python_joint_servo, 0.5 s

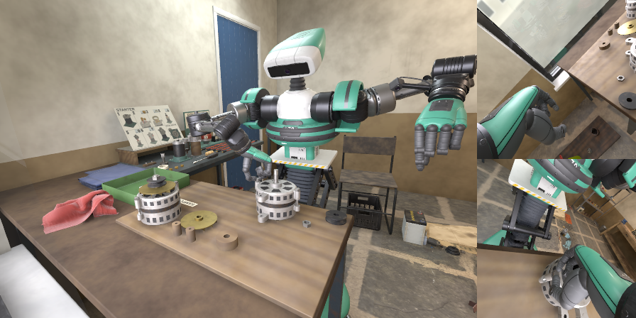R joints 88 27 -81 91 118 -90 -84, 397 -4 100, 0 0 -100, -86 52 0, 0, tips 18 36 105, 18 59 108, 7 44 73, -10 41 65, -21 39 59. L joints 63 116 -47 123 108 -53 0, 400 417 221, 0 1 -100, -98 21 0, 19, tips 15 -23 124, 15 -71 125, 6 -44 74, -10 -40 66, -21 -39 60. Torso joints 227. Base. Camera 1018 360 371, -79 -56 -25, -57 82 -5
right.servo_j([1.530, 0.466, -1.421, 1.593, 2.051, -1.573, -1.469])
right.gripper.move(0.000)
right.move_thumb(0.018, 0.036, 0.105)
right.move_index(0.018, 0.059, 0.108)
right.move_middle(0.007, 0.044, 0.073)
right.move_ring(-0.010, 0.041, 0.065)
right.move_little(-0.021, 0.039, 0.059)
left.servo_j([1.092, 2.032, -0.818, 2.140, 1.879, -0.932, 0.004])
left.gripper.move(0.019)
left.move_thumb(0.015, -0.023, 0.124)
left.move_index(0.015, -0.071, 0.125)
left.move_middle(0.006, -0.044, 0.074)
left.move_ring(-0.010, -0.040, 0.066)
left.move_little(-0.021, -0.039, 0.060)
torso.move(0.227)
base.move(0.000, 0.000, 0.000)

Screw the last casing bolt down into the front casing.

right.servo_j([1.508, 0.774, -1.428, 1.996, 1.726, -1.046, -0.496])
right.move_thumb(0.020, 0.053, 0.096)
right.move_index(0.023, 0.040, 0.096)
right.move_middle(0.007, 0.044, 0.068)
right.move_ring(-0.010, 0.040, 0.059)
right.move_little(-0.020, 0.039, 0.055)
left.servo_j([1.091, 2.030, -0.818, 2.138, 1.878, -0.932, 0.004])
left.move_ring(-0.010, -0.040, 0.065)
